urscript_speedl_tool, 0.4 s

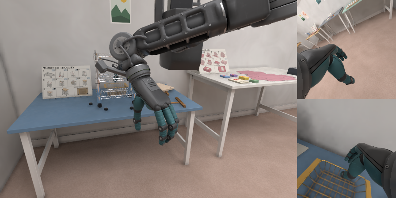R -341 419 1698, -25 97 -6, -28 -1 96, 40, tips 15 19 124, 21 74 125, 4 75 125, -13 75 121. L 8 224 371, -1 100 -1, -72 0 69, 73, tips 15 -3 125, 21 -91 125, 4 -91 125, -13 -91 122. Base. Camera 529, 1 34 94, 100 -2 0

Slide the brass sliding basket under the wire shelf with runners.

speedl(in_tool([-0.024, -0.003, 0.087, 0.00, 0.00, 0.00]), a=5) # right
rq_move(147) # right
set_thumb([0.000, 0.000, 0.000]) # right
set_index([0.000, 0.000, 0.000]) # right
set_middle([0.000, 0.000, 0.000]) # right
set_ring([0.000, 0.000, 0.000]) # right
speedl(in_tool([0.000, 0.000, 0.000, 0.00, 0.00, 0.00]), a=5) # left
rq_move(61) # left
set_thumb([0.000, 0.000, 0.000]) # left
set_index([0.000, 0.000, 0.000]) # left
set_middle([0.000, 0.000, 0.000]) # left
set_ring([0.000, 0.000, 0.000]) # left
set_base([0.000, 0.000, 0.000])
